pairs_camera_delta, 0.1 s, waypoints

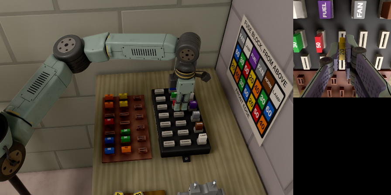R 119 24 970, -1 69 73, 10 72 -68, 8. Base. Camera 823, 1 -69 -73

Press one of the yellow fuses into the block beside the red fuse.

position x=+0 y=+19 z=+20 rotation rx=+0.0 ry=-0.2 rz=-0.1 grip=-8 | base forward=+1 left=+0 turn_left=+0.0
